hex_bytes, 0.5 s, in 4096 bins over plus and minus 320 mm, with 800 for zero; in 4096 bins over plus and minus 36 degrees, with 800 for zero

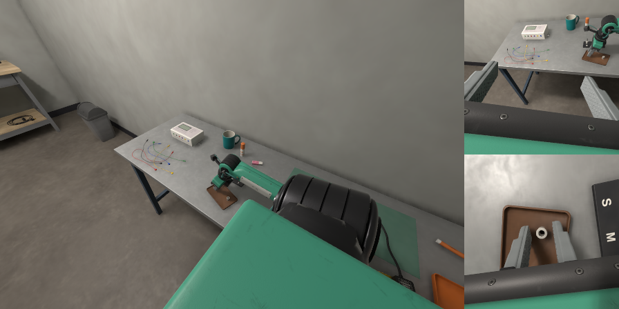R -68 704 560, -29 93 22, 60 0 80, 29. L -441 224 130, 23 37 90, 85 37 -37, 110. Camera 728, 0 66 75, 100 0 0

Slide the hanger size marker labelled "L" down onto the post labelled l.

8027FD801800800800FFF800800800800800800000
